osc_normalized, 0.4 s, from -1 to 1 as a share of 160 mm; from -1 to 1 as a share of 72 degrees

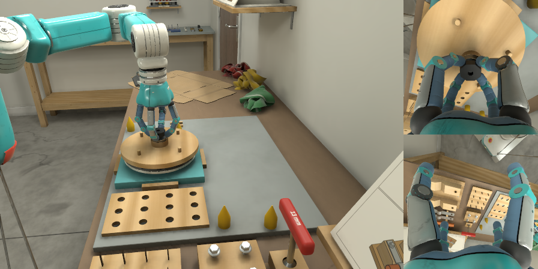R 405 -110 321, 0 0 -100, 0 100 0, 126, tips 0 -73 123, 72 0 123, 0 72 123, -72 0 123. L 362 383 99, 0 0 -100, -25 97 0, 28, tips 0 20 123, 21 0 122, 0 -21 123, -21 0 122. Base. Camera 732 -188 425, -37 82 -45, 92 40 -2

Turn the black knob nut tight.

[0.000, 0.000, 0.000, 0.000, 0.000, 0.000, -1.00, 0.000, 0.000, 0.000, 0.000, 0.000, 0.000, 0.000, 0.000, 0.000, 0.000, 0.000, 0.000, 0.000, -0.003, -0.001, 0.000, 0.002, -0.528, 0.79, 0.000, 0.000, 0.000, -0.008, 0.000, -0.005, 0.000, 0.009, 0.003, 0.008, 0.000, -0.002, 0.000, 0.000, 0.000]
